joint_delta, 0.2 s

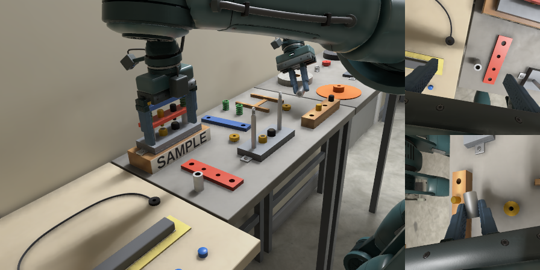R joints 73 53 -88 86 -62 88 -68, 405 -226 80, -46 43 -78, 89 22 -40, 21. L joints 115 58 -123 109 -81 75 -134, 431 289 153, 0 0 -100, 0 -100 0, 110. Torso joints 442. Base. Camera -59 717 456, 61 -65 -45, -75 -66 -7

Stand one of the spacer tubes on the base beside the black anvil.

R542465465501545508753479 L500500500500500499500500 B500500500
